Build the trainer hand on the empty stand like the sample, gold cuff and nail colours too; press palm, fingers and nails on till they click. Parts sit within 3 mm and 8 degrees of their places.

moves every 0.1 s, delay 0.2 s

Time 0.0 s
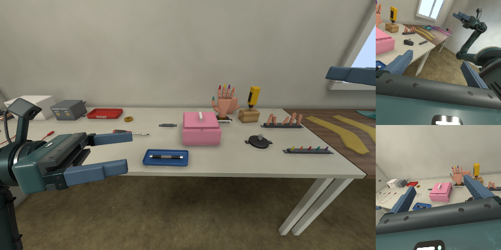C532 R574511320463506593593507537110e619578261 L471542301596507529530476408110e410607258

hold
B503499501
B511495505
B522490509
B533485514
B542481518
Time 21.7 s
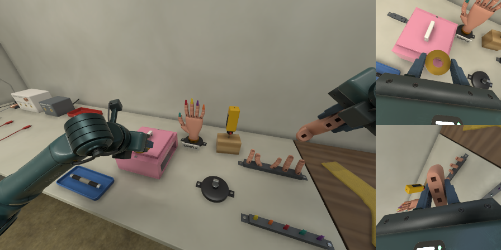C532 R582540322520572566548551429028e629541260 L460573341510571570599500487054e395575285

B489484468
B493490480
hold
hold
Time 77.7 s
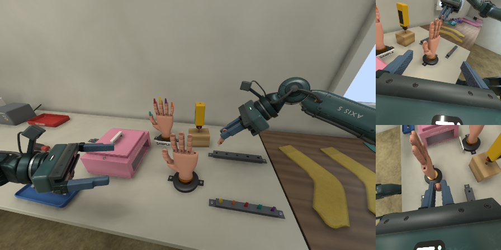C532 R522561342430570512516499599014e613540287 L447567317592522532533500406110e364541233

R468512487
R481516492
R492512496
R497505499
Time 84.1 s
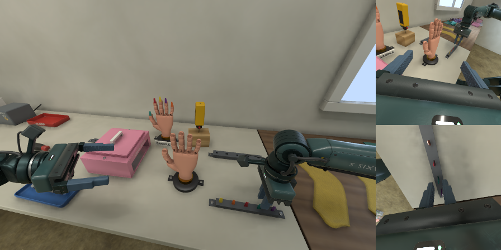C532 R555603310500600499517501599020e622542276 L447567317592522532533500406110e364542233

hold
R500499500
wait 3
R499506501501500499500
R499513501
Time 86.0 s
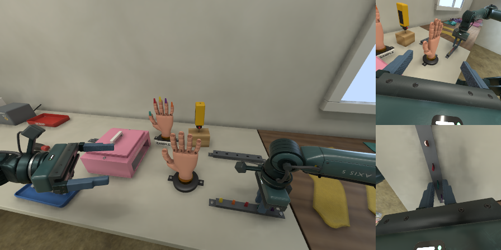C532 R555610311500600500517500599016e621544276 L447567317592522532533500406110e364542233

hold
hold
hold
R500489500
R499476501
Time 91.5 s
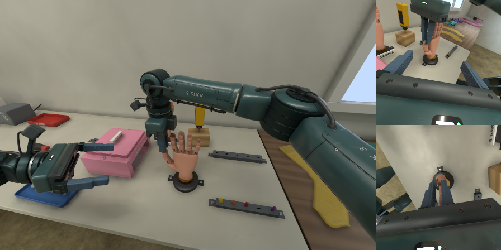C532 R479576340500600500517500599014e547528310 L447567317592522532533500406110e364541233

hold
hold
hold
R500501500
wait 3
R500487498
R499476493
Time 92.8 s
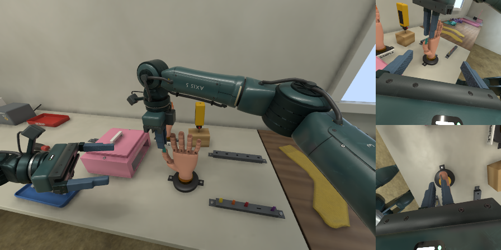C532 R478569333499600500517500599014e550525310 L447567317592522532533500406110e364542233

R544517483502501515500e575517496
R547519488502500516503e577525489
R547520491502500515500
R547520491502500515500
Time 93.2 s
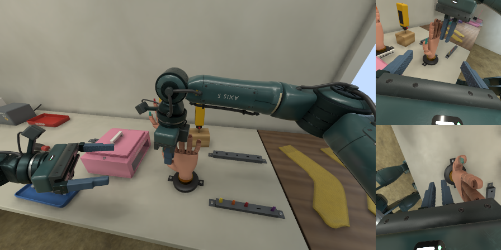C532 R490574322483598503517500599014e577530308 L447567317592522532533500406110e364541233

R547519491502500515500
R548519490502500515500
R548518491502500515500
R548518491502500515503
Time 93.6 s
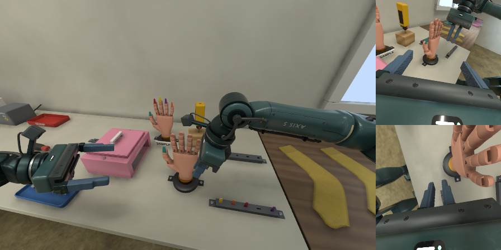C532 R509582319462592507517500599017e606542293 L447568317592522532533500406110e364542233

R548518491503500515500
R547518491503500515500
R546521491502500515500
R542524492502500513500
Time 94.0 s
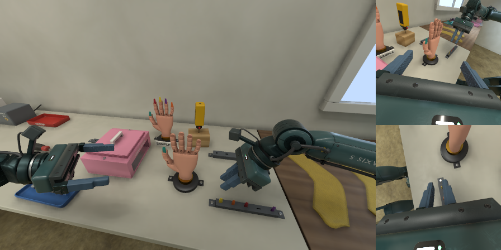C532 R529590315442581510517500599020e626548266 L447568317592522532533500406110e364542233

R528526495502500508500
R512525498501500503500
R502517500
hold
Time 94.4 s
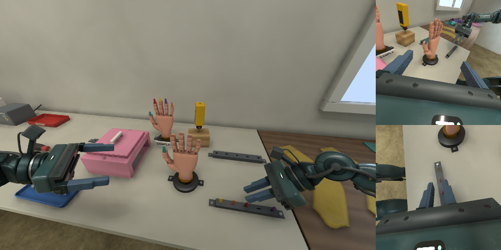C532 R543600312430571512517500599020e631548251 L447567317592522532533500406110e364542233

hold
hold
hold
hold
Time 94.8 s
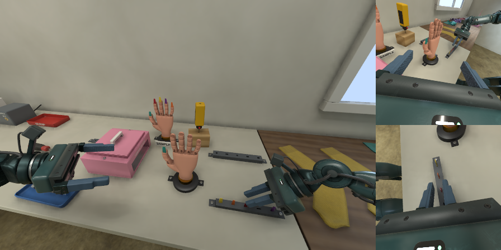C532 R544602312430571512517500599020e631548251 L447568317592522532533500406110e364542233

hold
R500499501
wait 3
R499506500
R499512500
R500515500
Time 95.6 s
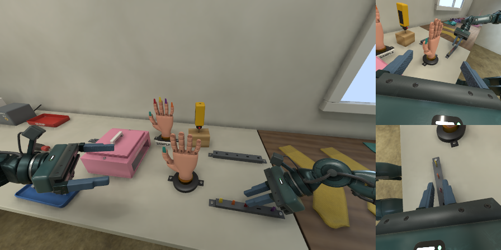C532 R544602312430571512517500599020e631548252 L447568317592522532533500406110e364542233

R500513500
R500509499
hold
hold
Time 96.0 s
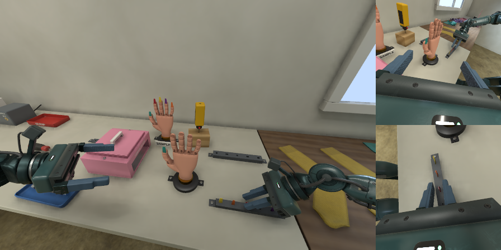C532 R543608312430571512517500599020e631550252 L447568317592522532533500406110e364542233

R500499500500500501480
hold
R500500501500500500500
hold
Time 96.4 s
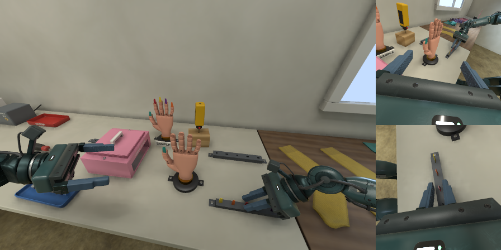C532 R543608312430570512517500599013e631550252 L447568317592522532533500406110e364542233

hold
hold
R500490500
R500479500
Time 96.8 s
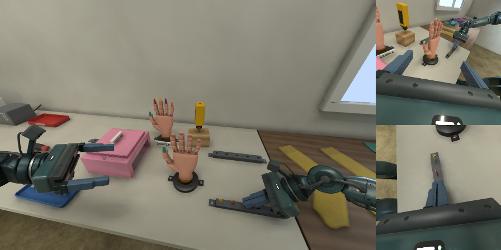C532 R543608312430570512517500599001e631550252 L447568317592522532533500406110e364542233

R497465501
R492457502
R479457505e497493516
R466462508e492499530
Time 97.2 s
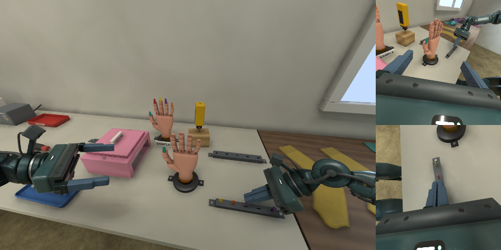C532 R543598313430571512517500599001e631547252 L447568317592522532533500406110e364542233

R460466510e487501539
R458468509e482499543
R458468510
R458468510
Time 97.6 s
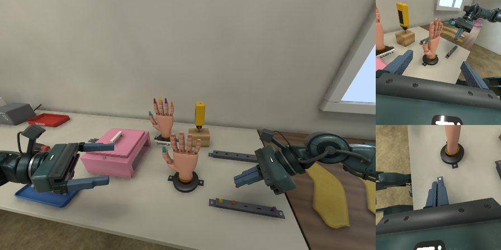C532 R529582316430571512517500599001e626546266 L447567317592522532533500406110e364541233

R458468510
R458468510
R458468510e468483539
R458468510e466479534
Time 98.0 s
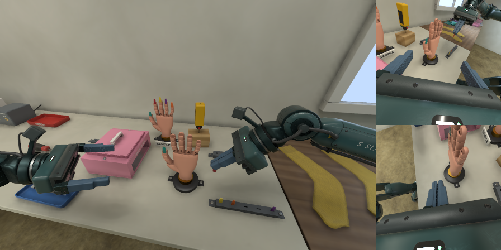C532 R511569320430571512517500599001e615544284 L447568317592522532533500406110e364542233

R458469511e463481532
R460473515e462484528
R466485526
R475499535
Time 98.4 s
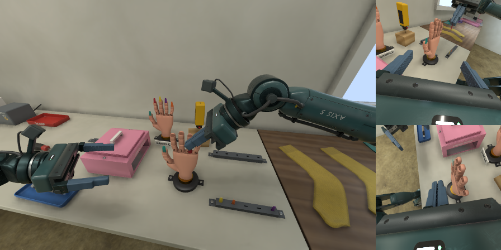C532 R494555324430571511517500599001e600535298 L448567317592522532533500406110e364541233

R486506531
R495505521
R500504511
R500502505
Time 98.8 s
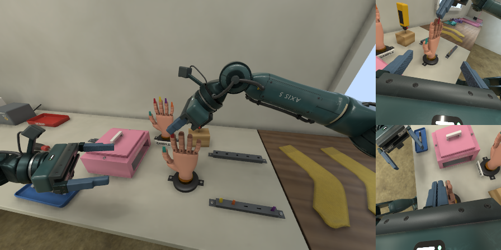C532 R485554336430571511517501599001e590535303 L448567317592522532533500406110e364541233

hold
hold
hold
R501502502
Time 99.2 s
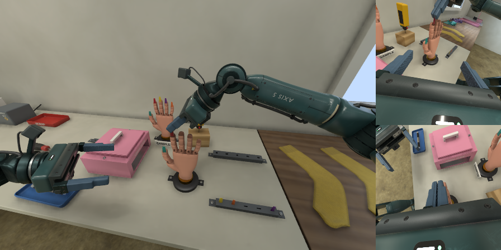C532 R485555338430571512517500599001e590536304 L447567317592522532533500406110e364541233

R501504503
R501506502
R500507500
R500511500
R500513500
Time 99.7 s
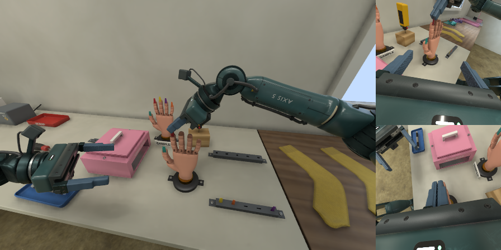C532 R485556339430570512517500599001e590537304 L447567317592522532533500406110e364541233

R500513500
hold
hold
R500505500
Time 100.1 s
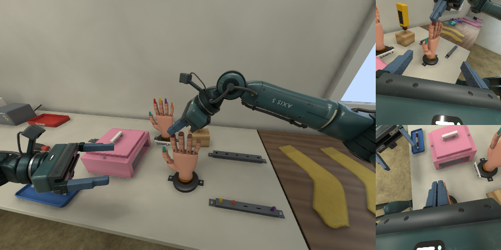C532 R485558339429569513517499599001e591538304 L447567317592522532533500406110e364542234

R500500500
R500499500
hold
hold
hold
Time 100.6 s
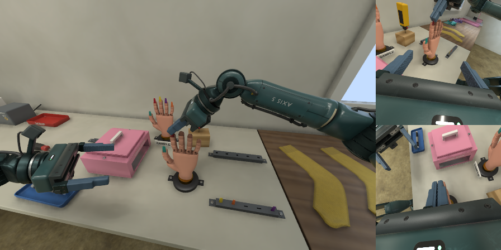C532 R485557339430570512517500599001e590538304 L447567317592522532533500406110e364542233

R500498500500500499513
hold
hold
hold
R500501500
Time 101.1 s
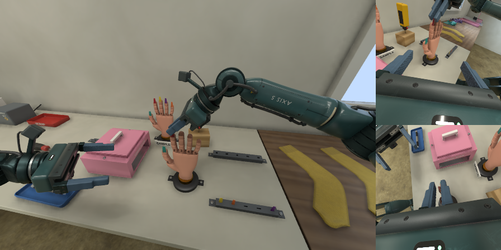C532 R485557339430571512517500599014e590537304 L447567317592522532533500406110e364542233

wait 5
R500501500
hold
hold
hold
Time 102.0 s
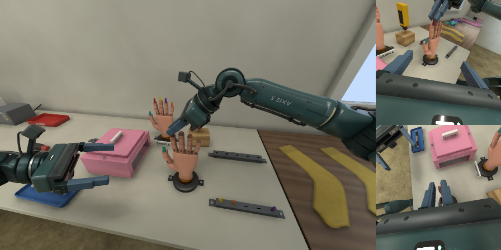C532 R485557339430571512517500599014e590537304 L447567317592522532533500406110e364541233

R508489497
R517481493
R532483485
R544494478
R551501474
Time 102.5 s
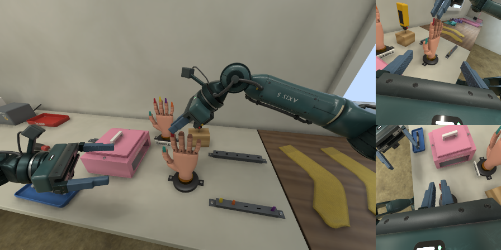C532 R489553337430571512517500599014e596536301 L447567317592522532533500406110e364542233

R551506473e545507462
R545518475e540510461
R538531478500499500503e535513461
R527545482
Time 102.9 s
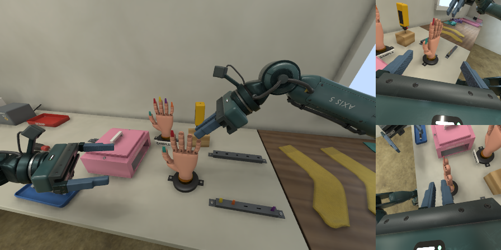C532 R510554326430571512517500599014e614539286 L447567317592522532533500406110e364541233

R517552487
R511556489
R510557490500500500503
R510557491
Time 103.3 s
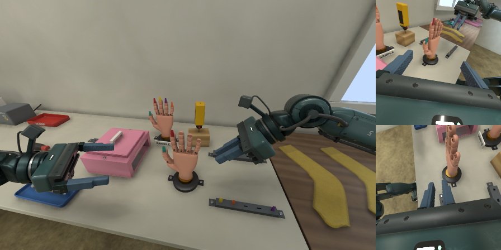C532 R520572320430570512516500599017e623546274 L447567317592522532533500406110e364541233

R509555492
R506546495
R502534498
R500518499
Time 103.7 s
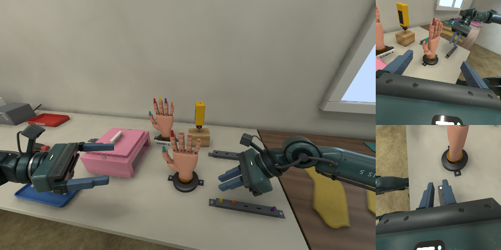C532 R524595316430570512516500599020e625553268 L447567317592522532533500406110e364541233

hold
hold
hold
R500500501
